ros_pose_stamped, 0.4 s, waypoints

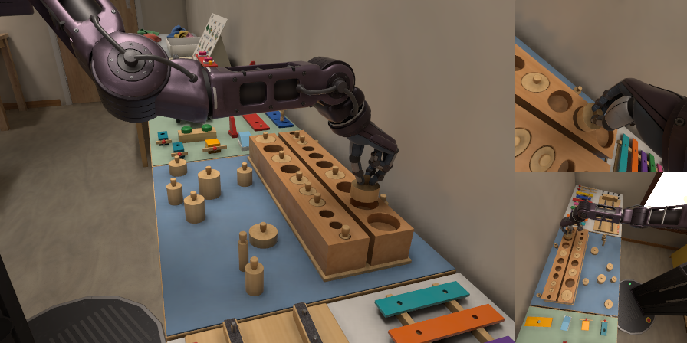R 427 -560 119, 0 0 -100, 87 -50 0, 4, tips 12 29 105, 21 45 105, 5 46 105, -8 35 47, -18 35 43. Base. Camera -116 -827 423, 64 62 -45, 70 -72 -1
pose: {position: {x: 0.4270, y: -0.5600, z: 0.1192}, orientation: {x: 0.865, y: 0.501, z: -0.003, w: 0.000}}
gripper: {position: 0.0042}
thumb: {thumb_x: 0.0123, thumb_y: 0.0288, thumb_z: 0.1046}
index: {index_x: 0.0206, index_y: 0.0449, index_z: 0.1052}
middle: {middle_x: 0.0048, middle_y: 0.0463, middle_z: 0.1051}
ring: {ring_x: -0.0083, ring_y: 0.0355, ring_z: 0.0472}
little: {little_x: -0.0180, little_y: 0.0349, little_z: 0.0427}
base: {forward: 0.0000, left: 0.0000, turn_left: 0.000}

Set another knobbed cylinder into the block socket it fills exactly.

pose: {position: {x: 0.4308, y: -0.5600, z: 0.1139}, orientation: {x: 0.866, y: 0.500, z: -0.001, w: -0.002}}
gripper: {position: 0.0000}
thumb: {thumb_x: 0.0132, thumb_y: 0.0385, thumb_z: 0.1017}
index: {index_x: 0.0193, index_y: 0.0417, index_z: 0.1040}
middle: {middle_x: 0.0046, middle_y: 0.0414, middle_z: 0.1026}
ring: {ring_x: -0.0084, ring_y: 0.0356, ring_z: 0.0470}
little: {little_x: -0.0174, little_y: 0.0342, little_z: 0.0432}
base: {forward: -0.0001, left: -0.0001, turn_left: 0.000}
